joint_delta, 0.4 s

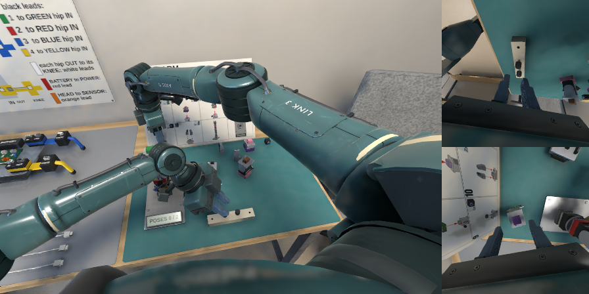R joints 85 5 -102 35 -84 78 -59, 629 -111 110, 2 -1 -100, -100 3 -2, 54. L joints 65 0 -89 81 91 -63 129, 325 -179 79, -33 -46 -82, 82 -58 0, 24. Torso joints 372. Base. Head -30 45. Camera 100 -40 560, 61 -35 -71, -50 -87 0

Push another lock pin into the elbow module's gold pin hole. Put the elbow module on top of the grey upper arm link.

R467502494497489467459500 L466496487465481524468500 B500500500 E501500
